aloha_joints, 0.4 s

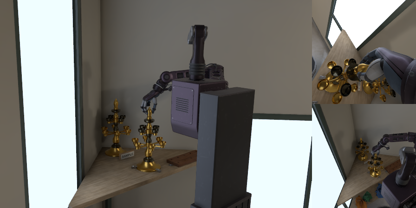R joints 109 56 -109 111 111 -49 -22, 458 -123 312, 0 -1 -100, 35 94 -1, 22, tips 12 22 104, 20 56 105, 5 58 105, -8 34 53, -17 33 48. Torso joints 805. Base. Camera -804 1033 704, 71 -68 -20, -69 -73 2
[1.897, 0.980, -1.908, 1.942, 1.941, -0.850, -0.387, 0.27, 0.012, 0.022, 0.104, 0.020, 0.056, 0.105, 0.005, 0.058, 0.105, -0.008, 0.034, 0.053, -0.017, 0.033, 0.048, 0.805, 0.000, 0.000, 0.000]

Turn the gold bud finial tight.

[1.999, 0.959, -1.992, 2.230, 1.183, -0.966, 1.003, 0.09, 0.015, 0.037, 0.100, 0.019, 0.048, 0.103, 0.005, 0.049, 0.102, -0.008, 0.034, 0.051, -0.017, 0.033, 0.045, 0.805, 0.000, 0.000, 0.000]
